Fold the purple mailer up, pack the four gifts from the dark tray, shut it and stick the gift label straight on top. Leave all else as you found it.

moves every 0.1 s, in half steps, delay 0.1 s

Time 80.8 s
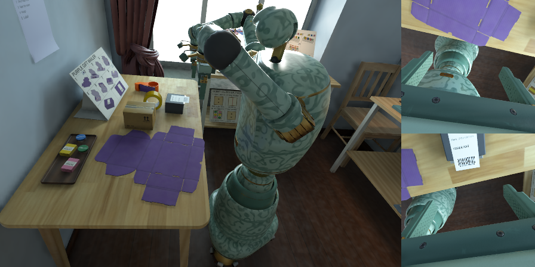C538 R505624554500600500495500600110e570549578 L513601457499600499495501600110e520535387

R501460498e498438489 L501460498e515456502
R500462500500500500500e493438489 L499460497e515456502
R500468500e490442489 L498468499e511460505
R500482500e489456491 L497484501499500497500e504474505
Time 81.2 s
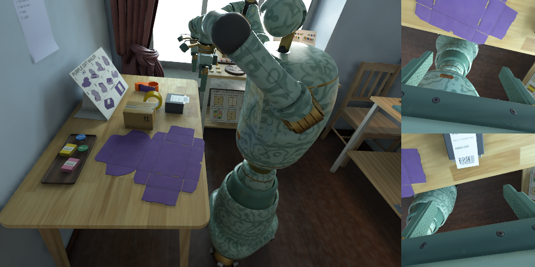C538 R505616554500600500495500600110e569538576 L513594457499600499495500600110e523528387

R498496499500500500500e493480493
L500500500500500500500
R500498500
hold
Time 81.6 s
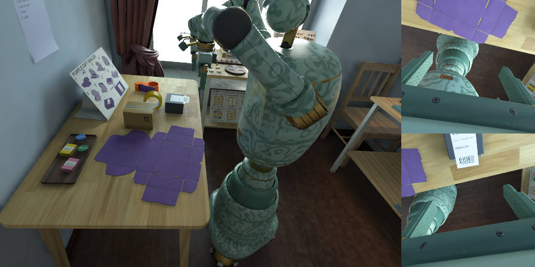C538 R504616554501600500495500600110e568533575 L512593457500600499495501600110e523525388

hold
L498498499
L490502501503504499500
L480508502506508502500
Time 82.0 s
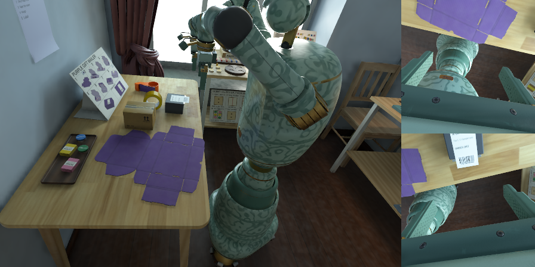C538 R505616555501600500495500600110e568533575 L511593457500600500496500600110e523525387

L468514501510510504500e474538481
L452520501512512503500e463558472
L437532498516514505500e459574467
L427544492516514508500e461586461
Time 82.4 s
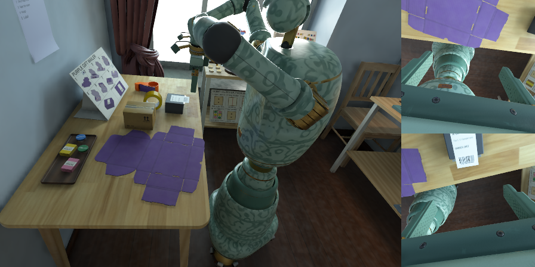C538 R505615554501600500495500600110e568533575 L502598457498600509506492599110e516537382

L416554483515512510500e463600458
L409568471514510511500e471612453
L407586456511506512500e480624449
L410602441506504513500e492626450
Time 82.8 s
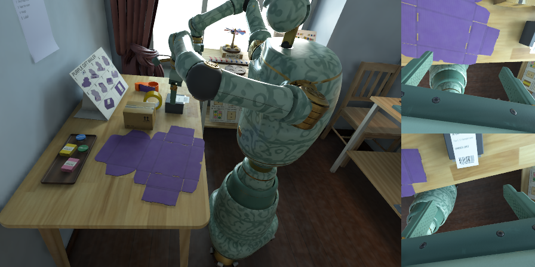C538 R505616554501600500495500600110e568533575 L483613451493598519514482597110e510561372

L418612427501500513500e505622451
L433622415495498511500e517620451
L448624406491496511500e526612455
L463622401487496509500e533600459
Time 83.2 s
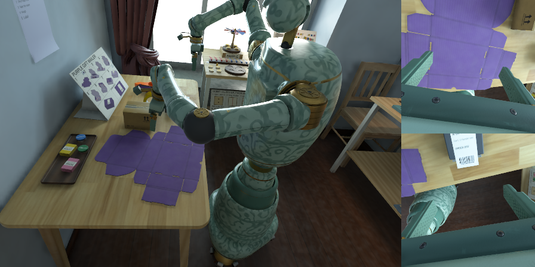C538 R505615554501600500495500600110e568533575 L468638433486598516515486598110e513586362

L480612405484496506500e536586466
L491598414483498504500e534570472
L499578431486498503500e530552479
L503554447489498502500e524536484
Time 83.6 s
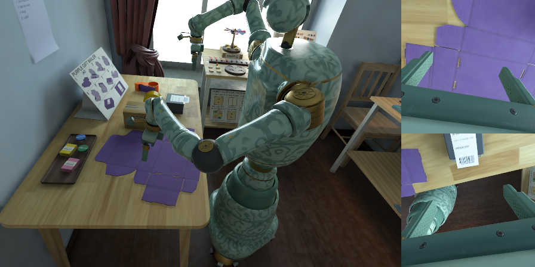C538 R505615554501600500495500600110e568533575 L465660415483598506513497599110e520601356

L503530469e514520490
L503512488497500501500e505508496
L501502498
hold
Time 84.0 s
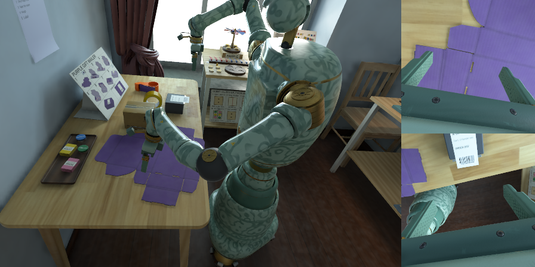C538 R505615554501600500495500600110e568533575 L465664411483598503513500599110e522604355

hold
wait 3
R502502504498502499500
R502510511497508501500e507518511
R504520517496514502500e515534521
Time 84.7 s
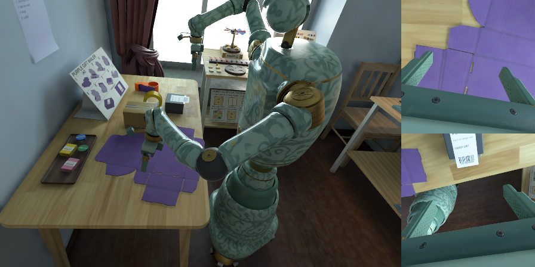C538 R505616555501600499498501600110e569534576 L465664411483598503513500599110e522604355

R506532520494518501500e518548528
R508542521490522501500e517562530
R506554516488524500500e516578531
R503568507489526498500e511590531
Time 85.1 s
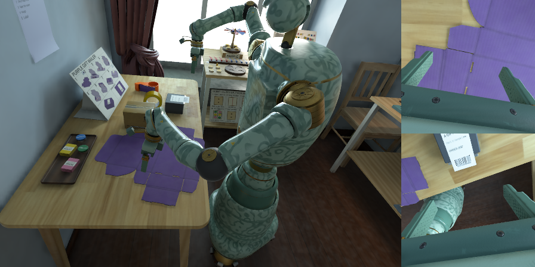C538 R506626560500600492513507599110e572547582 L466664411483598503513500599110e522604355

R500580493490524496500e500604526
R494588475489522495500e491612518
R486594455487520494500
R476596433490514494500e457620494
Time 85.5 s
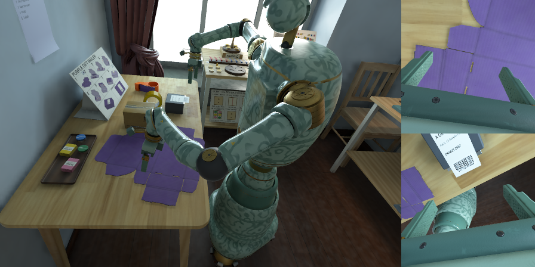C538 R504644555501599484530515594110e570571586 L466664411483598503513500599110e522604355

R468592411493510493500e443618481
R458578391498504496500e425610465
R455568377501498498500e417598452
R448552368504494500500e408580440
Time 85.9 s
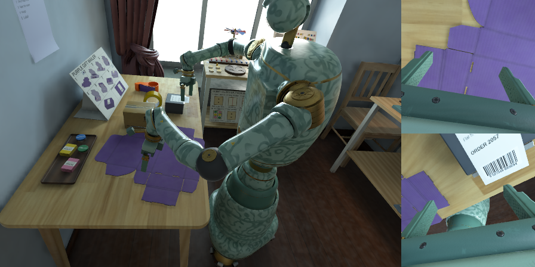C538 R498661536505598481534517592110e560590582 L465664411483598502513500599110e522604355

R448538365507490504500e403562429
R448522368511488509500e404544423
R451508375515488514500e410528422
R455496384515488517500e417514422
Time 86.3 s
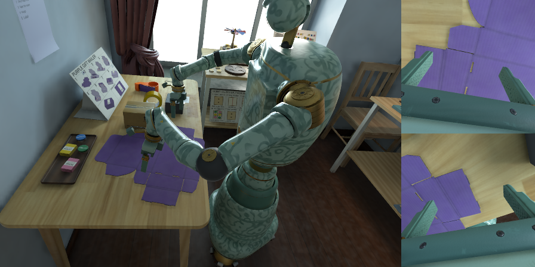C538 R485668504501599489525510596110e534606562 L465664411483598502513500599110e522604355

R461488397514488519500e427502425
R466484412514488519500e438494433
R473482426513490517500e450492440
R480484442509492515500e463490453
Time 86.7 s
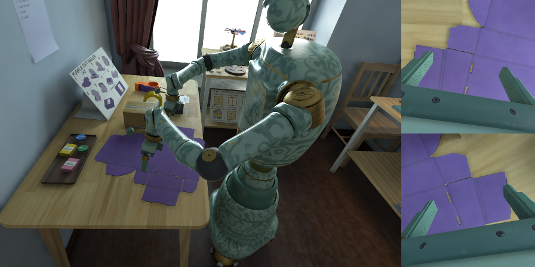C538 R477666485489599500516502599110e520605547 L465664411483598502513500599110e522604355

R483486459506494513500e475492468
R492490476503496507500e486494481
R498496489501498503500
hold
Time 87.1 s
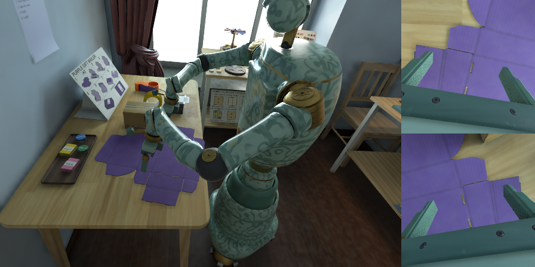C538 R475664478483599502513500599110e517604542 L465664411483598503513500599110e522604355

hold
R502498501
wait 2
R485534505497500501500 L487534501503500499500
R469568509494500501500 L473568502
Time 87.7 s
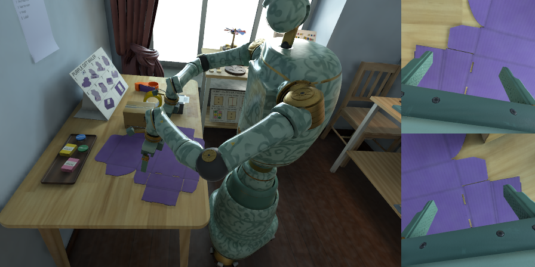C538 R475664478483599502513500599110e517604542 L465664411483598503513500599110e522604355

R466584509 L468584501504500500500
R472578506496500502500 L473578502504500500500
R483564504 L486566500
R493550500 L494550501502500501500
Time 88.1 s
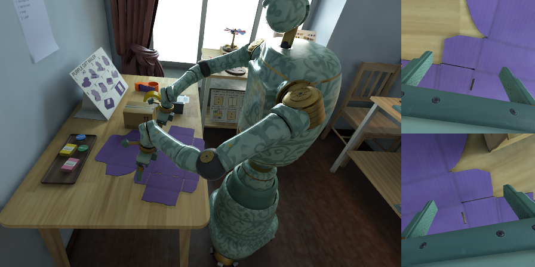C538 R469680480483599499513503599110e519612539 L460680411484599505513497599110e522611362

R497538501 L499536502
R500526500 L499524502
R501512498 L500512500
hold
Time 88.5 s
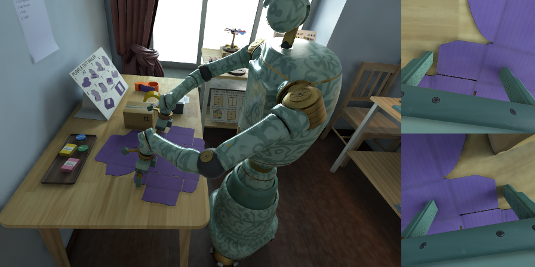C538 R467688480482598499513503599110e520615535 L459687412483598505513497599110e523614367

hold
hold
R501502498 L501504503
R500498496496500500500 L501498506
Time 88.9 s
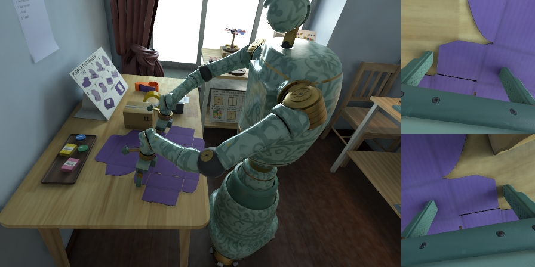C538 R467688480482598500513502599110e520615535 L459688412483598504513498599110e523614367

R499496487 L502496511
R499496483 L503496518
R500498488
L501498506
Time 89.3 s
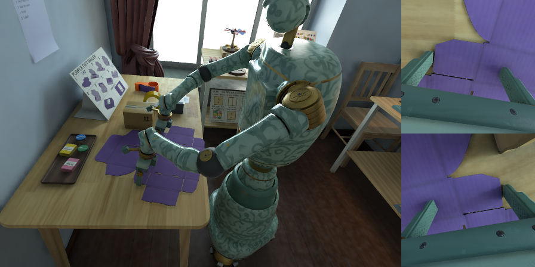C538 R467688478482598499513504599110e520615534 L459687414484599506513497599110e523614367

R500498496
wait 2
R500496496 L502496504
R500492496496500500500 L502492504504500500500
R500484496489500502500 L502484504513500499500
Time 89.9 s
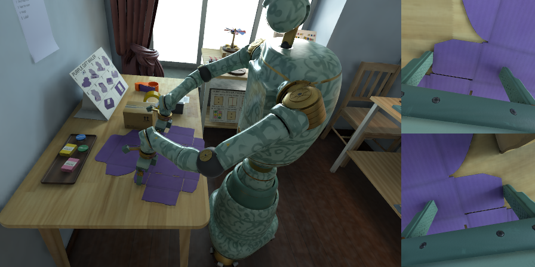C538 R467687478482598499513504599110e520615534 L459687414484598506513496599110e523614367

R500476496483500504500 L501476506518500497500
R500470496479500503500 L501470506521500497500
R502466494476500504500 L501466506523500498500
R503464492475498503500 L500466507524500496500
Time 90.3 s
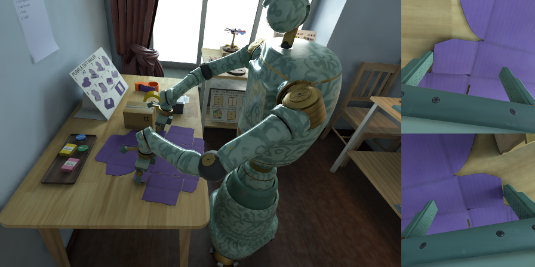C538 R467682478480597485513518597110e523614542 L459681414485597520513482597110e524613361

R501464491475500503500 L502464508524500496500
R499468490479500503500 L502468511521500497500
R500474493485500502500 L503476507515500498500
R504494512490500501500 L500494488510500499500
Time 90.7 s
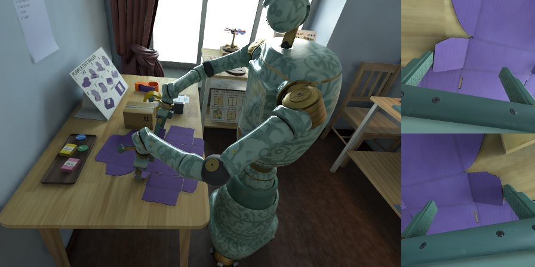C538 R467675477478593471512532594110e525613547 L459675415487593534512468594110e526613357

R507516530 L496516469
R505536529 L498534470
R503542514 L500540486
R500526493 L501526506
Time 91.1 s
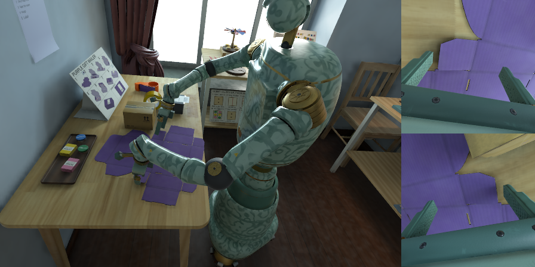C538 R468681481478592469512534593110e529615549 L459681410487593536512466593110e528615357

R498504480 L503506518
R498492480 L503492521
R500486486 L504484517
R500478486497500501500 L502476515504500500500
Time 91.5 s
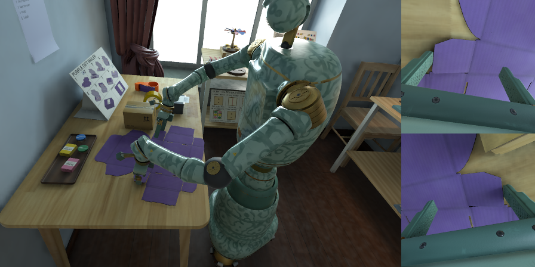C538 R467681478478593470513534593110e527615547 L459681413487593535512467594110e527615358

R498470480490500501500 L503472521510500499500
R497464475487500501500 L506466525513500499500
R496462476486500503500 L506464525514502497500
R497468475489500502500 L504470524511502498500
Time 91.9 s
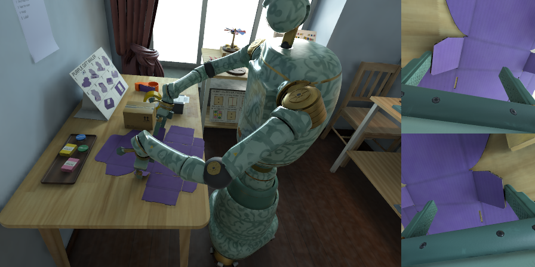C538 R467674474477590463512540591110e527614548 L460674418488590542512459591110e527614357

R499478478493500500473 L503478521507500500473
R499486483 L504484517
R499492490497500501460 L502490511503500499461
R499496487499500502477 L503496514
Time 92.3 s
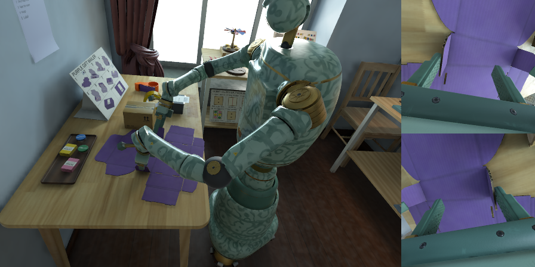C538 R466671470477589460512544589063e526614547 L460671421488589545512456589061e526614357

R499502483500500500481 L503502518500500500483
R498508477 L504508524
R497514472500500500494 L505514527500500500495
R496522469 L506522532
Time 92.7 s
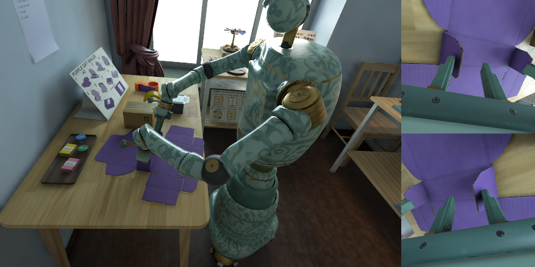C538 R466673465477589460512543589039e524615543 L461672426489589545512456589039e526615360

R497528467 L506528532
R498532470 L505532529
R497532475 L506532525
R499530483 L504530519
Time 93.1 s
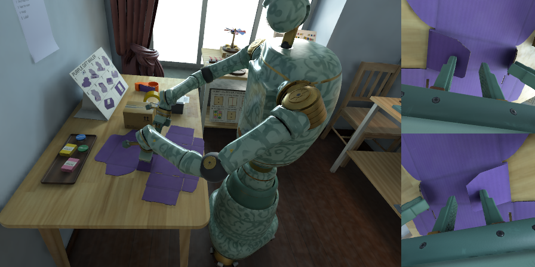C538 R465679459477589460512543589039e523619536 L461679433489589545512456589039e525618366

R500522488502500501500 L502524511497500501500
R502500501515498498500 L502500501485500502500e487486506
R502476511529500495500e470468484 L500476488472500503500
R504464524536500495500e465458488 L495464473465500506500
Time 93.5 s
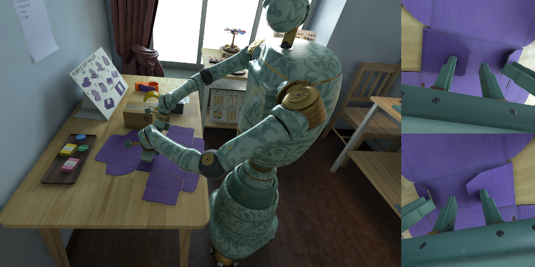C538 R465680459479593470512533593039e520617532 L462680433488593535512467593039e523615368

R505464536536500495495 L496466462464500505494
R508476548536500495500 L495476452462500504500
R508486555536500495489 L493486448465500504490
R509500553527500495500 L493500448475500503500
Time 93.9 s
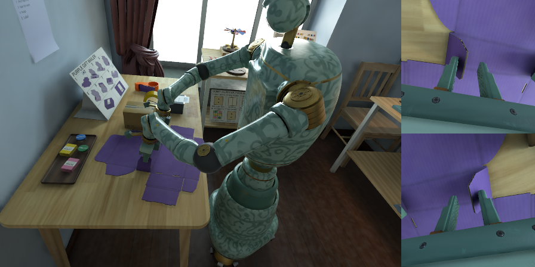C538 R466675468482598495513507599023e515611531 L460674423484598509513493599023e519609368

R507510545515500498500 L494510454485500502500
R506510528 L497510472
R502502511503500499500
hold
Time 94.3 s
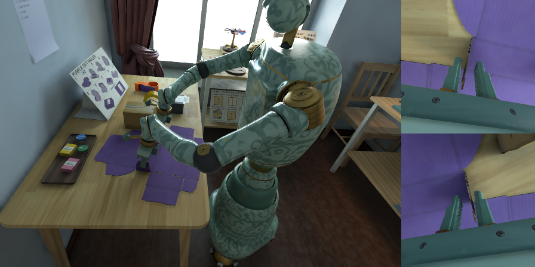C538 R467676475482598502513500599023e516610533 L459676417483599502513500599022e520609366

R500498500500500500478 L502498501500500500478
hold
hold
hold
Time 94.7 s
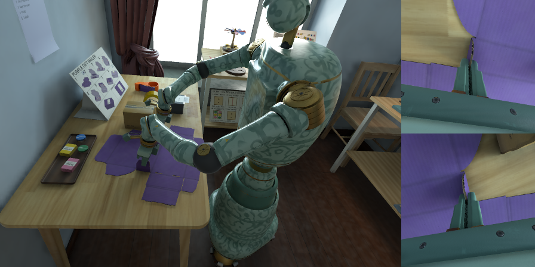C538 R467676474483598502513500599002e516610533 L459676417483599502513500599002e520609366

hold
R502498501 L500496500
R502496501 L500494500
hold
R500496500
hold
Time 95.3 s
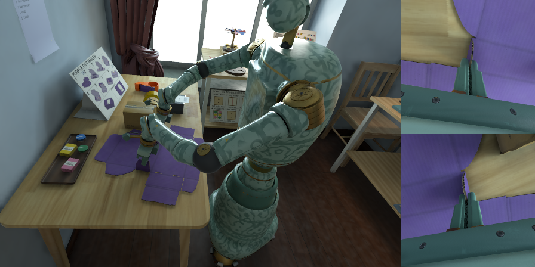C538 R467676475483598502513501599002e516610533 L459676417483599503513500599002e520609366

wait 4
L503498499
hold
hold
L501498498
hold
R503500499503498499500 L508498495499498502500
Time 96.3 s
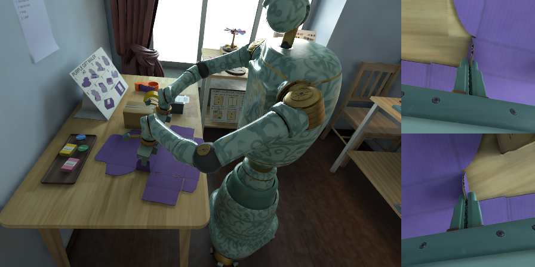C538 R467676474483598502512501599002e516610533 L459675417483599503513500599002e520609366

R504500498503494499500 L519498493499492502500
R505498492500488500500 L533498485500486500500
R510498488500482500500 L548500481500480500500
R511500486501482498500 L552502481498480499500
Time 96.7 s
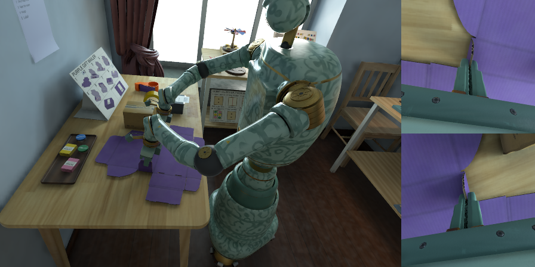C538 R468676473482598500505501600002e516610533 L464675415483598502505499600002e522610360

R510502488503484499500 L542502486498484499500
R505504492502490501531 L525502490498490499531
L512502496
R501500498500500500500
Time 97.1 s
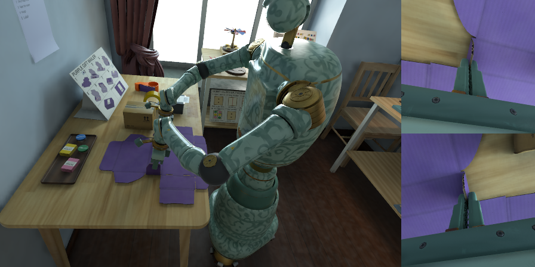C538 R469676471482598499495500600033e516611532 L472676412483598499495500600028e525610356

hold
R522502502499500497511 L521494501499508502500
R560506502500500496500 L557484503497522505500
R585514497502500494538 L578480504495532508500
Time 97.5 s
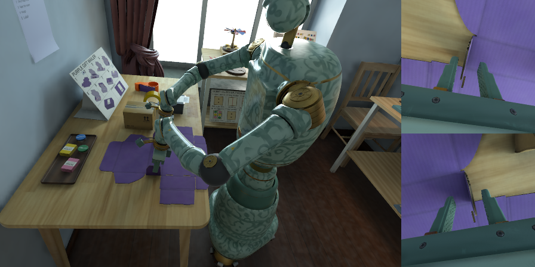C538 R472677471484599499495500600044e517611535 L475675413482598499499501600033e526610353

R587526482500500493500 L574484507494534510500
R568538474500500493500 L562492506492534509500
R545544474500500493500 L552498507493534507500
R527540484 L547502508493536507467e510500488
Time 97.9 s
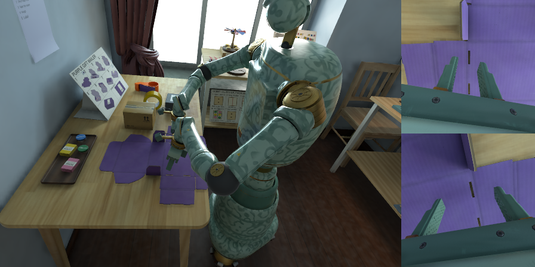C538 R487682468487599499495500600082e520615535 L489672414475597500521506598033e530610348

R513532491 L546502510493536507500e509500489
R504522498 L546500510495534508500e511504490
L545502507495534508500
L542502508492534509500
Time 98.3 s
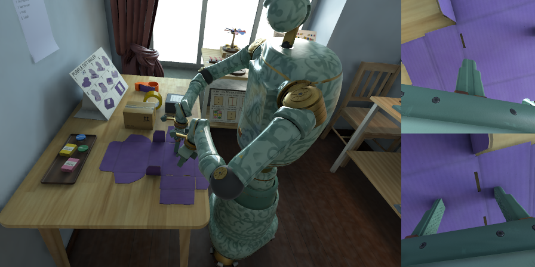C538 R491688466489599500495500600083e521618532 L500673416469595503548513587000e533611344

L543502511492534509500
L546502510495534508500
L545502507495534508500
L544502509495534508500
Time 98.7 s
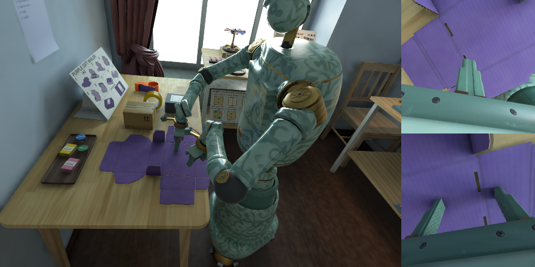C538 R491688466489599500495500600083e521618532 L509673418464593506565520573000e535613343

L543502511493534507500
L544502509493534507500
L544502509494534510500
L546506510494534510500e507506497
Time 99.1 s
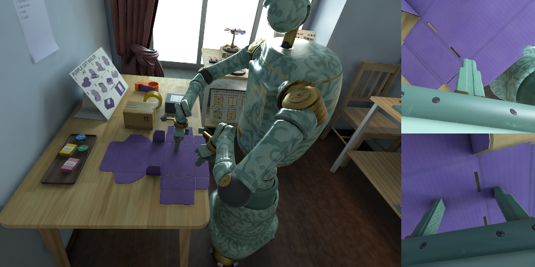C538 R491688466489599500495500600083e521618532 L519674420460591512582529550000e538615342

L547514508495534508500
L547524508493534507500
L550534508493534507500
L550540508495534508500
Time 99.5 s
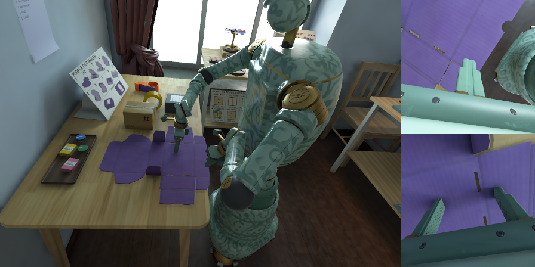C538 R491688466489599500495500600083e521618532 L530678422458589518589537526000e540618342

L551544509495534508500
L541534507496528507500e504512509
L519516503498514503500
hold
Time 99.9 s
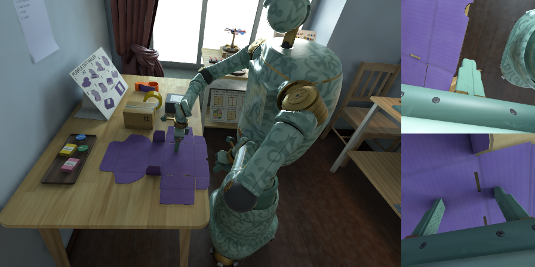C538 R491688466489599500495500600083e521618532 L539685423458588523591542506000e542620343

hold
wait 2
L497502501
L496502500
hold
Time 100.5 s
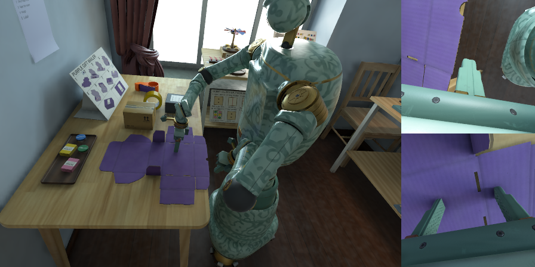C538 R491688466489599500495500600083e521618532 L539686424458588524591542504000e542620343

hold
hold
R502514501 L487514499
R500516500 L475528498
L474538500500502500500
